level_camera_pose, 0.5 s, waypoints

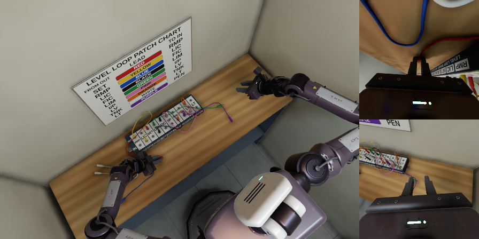R 228 1080 596, -58 71 41, 57 0 82, 29. L -177 1303 312, 58 71 39, -55 0 83, 10. Base. Camera 1319, -5 93 38, 100 5 0
R557770399442571541557500582029 L456826328558571539445500583010 B500500500

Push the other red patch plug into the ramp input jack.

L456822328557572539445498583000
